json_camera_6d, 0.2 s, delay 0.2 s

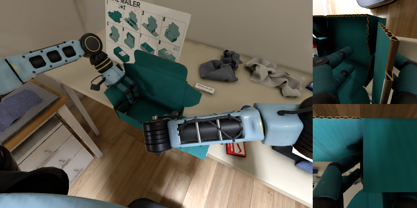R 72 74 567, 31 1 95, -88 -37 29, 0, tips 19 -4 130, 19 8 130, -19 0 128, -19 -12 129. L -107 -26 602, 49 73 48, -72 2 69, 43, tips 18 32 131, 19 -27 131, -19 -28 131, -19 32 132. Base. Head 20 52. Camera 1303, 0 -61 -79
{"right": {"position": [0.072, 0.074, 0.567], "rotation": [-0.358, 0.927, 0.107, -0.881, -0.374, 0.289], "gripper": 0.000, "thumb": [0.019, -0.004, 0.130], "index": [0.019, 0.008, 0.130], "middle": [-0.019, 0.000, 0.128], "ring": [-0.019, -0.012, 0.129]}, "left": {"position": [-0.107, -0.026, 0.602], "rotation": [-0.494, 0.686, -0.534, -0.719, 0.023, 0.695], "gripper": 0.043, "thumb": [0.018, 0.032, 0.131], "index": [0.019, -0.027, 0.131], "middle": [-0.019, -0.028, 0.131], "ring": [-0.019, 0.032, 0.132]}, "base": [0.000, 0.000, 0.000], "head": [0.351, 0.907]}

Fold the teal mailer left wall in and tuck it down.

{"right": {"position": [0.072, 0.075, 0.571], "rotation": [-0.357, 0.927, 0.114, -0.880, -0.375, 0.291], "gripper": 0.000, "thumb": [0.018, 0.024, 0.110], "index": [0.019, -0.034, 0.090], "middle": [-0.019, -0.033, 0.098], "ring": [-0.019, 0.026, 0.100]}, "left": {"position": [-0.106, -0.013, 0.616], "rotation": [-0.494, 0.684, -0.536, -0.822, -0.167, 0.544], "gripper": 0.031, "thumb": [0.018, 0.028, 0.130], "index": [0.019, -0.016, 0.129], "middle": [-0.019, -0.017, 0.130], "ring": [-0.019, 0.025, 0.130]}, "base": [0.000, 0.000, 0.000], "head": [0.351, 0.907]}
